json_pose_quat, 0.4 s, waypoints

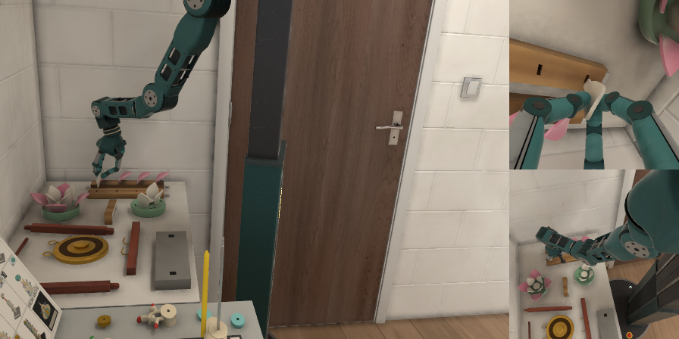R 481 -168 91, 37 7 -93, 92 14 37, 0, tips 0 -13 151, 5 3 150, -5 3 151. Base. Camera -198 1366 699, 8 -94 -33, -99 -11 7
{"arm": {"position": [0.481, -0.168, 0.091], "rotation": [0.121, 0.638, 0.746, 0.147], "gripper": 0.000, "thumb": [0.000, -0.013, 0.151], "index": [0.005, 0.003, 0.150], "middle": [-0.005, 0.003, 0.151]}, "base": [0.000, 0.000, 0.000]}

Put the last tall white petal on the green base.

{"arm": {"position": [0.455, -0.157, 0.100], "rotation": [0.157, 0.819, 0.542, 0.108], "gripper": 0.041, "thumb": [0.000, 0.018, 0.129], "index": [-0.030, -0.017, 0.114], "middle": [0.030, -0.017, 0.114]}}
